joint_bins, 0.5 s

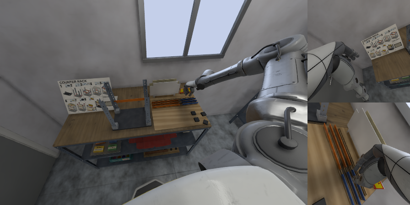R joints 78 81 -121 93 88 -10 8, 615 -557 1003, -6 -13 -99, 93 36 -10, 13, tips 16 36 134, 25 65 136, 6 65 135, -12 65 131. L joints 43 95 -8 121 90 -86 42, 537 442 1433, 0 0 -100, -100 0 0, 104, tips 9 10 133, 25 -112 135, 7 -113 135, -11 -113 131. Torso joints 902. Base. Head -23 47. Camera 129 -30 1600, 63 -26 -73, -39 -92 0

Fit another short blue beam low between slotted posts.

55 115 205 85 32 114 254 32 128 128 128 128 128 128 128 128 128 128 128 128 129 128 127 127 128 128 128 255 128 128 128 128 128 128 128 128 128 128 128 128 127 128 128 128 128 128
